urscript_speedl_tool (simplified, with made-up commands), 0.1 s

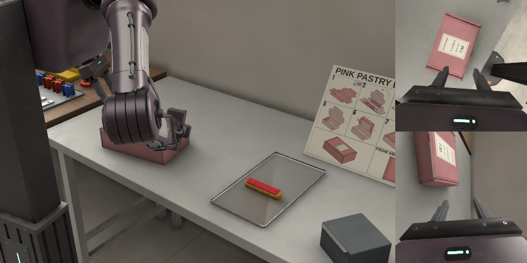R -69 671 1268, 11 39 91, 21 -91 37, 60. L -297 640 1434, 40 91 -10, -25 0 -97, 59. Base. Camera 836, -1 48 88, 100 2 0

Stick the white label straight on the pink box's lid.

halt
